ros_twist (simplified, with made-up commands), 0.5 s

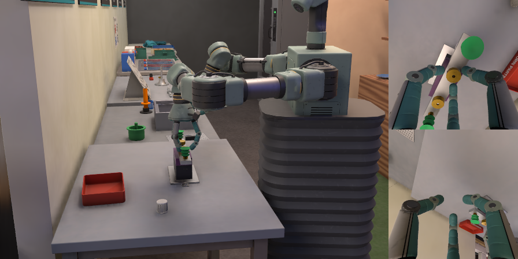R 459 -155 190, 40 6 -91, -31 95 -7, 43, tips 0 -30 147, 26 15 147, -26 15 147. L 477 142 123, -3 10 -99, 37 92 9, 39, tips 0 27 146, 24 -14 147, -24 -14 146. Base. Camera 311 1575 579, 9 -96 -27, -100 -9 -1

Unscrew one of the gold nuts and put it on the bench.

right_twist: {linear: {x: 0.000, y: 0.000, z: 0.000}, angular: {x: 0.00, y: 0.00, z: 0.00}}
right_gripper: {position: 0.043}
right_thumb: {thumb_x: 0.000, thumb_y: 0.000, thumb_z: 0.000}
right_index: {index_x: 0.000, index_y: 0.000, index_z: 0.000}
right_middle: {middle_x: 0.000, middle_y: 0.000, middle_z: 0.000}
left_twist: {linear: {x: 0.000, y: 0.001, z: -0.001}, angular: {x: -0.05, y: 0.22, z: -2.05}}
left_gripper: {position: 0.040}
left_thumb: {thumb_x: 0.000, thumb_y: 0.002, thumb_z: 0.000}
left_index: {index_x: 0.000, index_y: 0.000, index_z: 0.000}
left_middle: {middle_x: 0.000, middle_y: 0.000, middle_z: 0.000}
cmd_vel: {linear: {x: 0.000, y: 0.000}, angular: {z: 0.000}}
